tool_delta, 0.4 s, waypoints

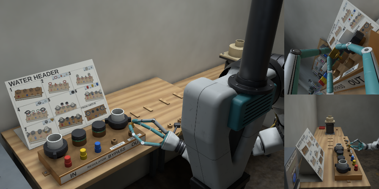R -28 679 1022, -90 -31 31, -28 95 13, 22, tips 0 -12 196, 21 7 198, -19 4 198. Base. Camera 787, 1 47 88, 100 -1 0

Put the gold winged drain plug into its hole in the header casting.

R501509501500500497485t500499500i485497496m515498496 B500500500
